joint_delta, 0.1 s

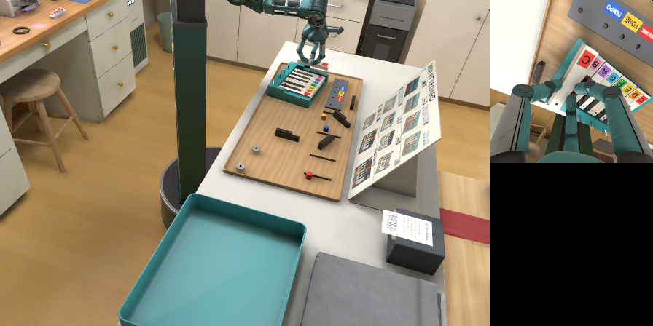R joints 25 -11 104 43 -88 97, 334 -27 874, 2 5 -100, -52 -85 -6, 19, tips 0 -25 152, 12 7 149, -12 7 149. Torso joints 827. Base. Camera -197 -1381 1575, 17 74 -65, 98 -17 7

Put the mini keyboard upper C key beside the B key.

R503487483498548507485t500517493i489494493m510494494 B500500500
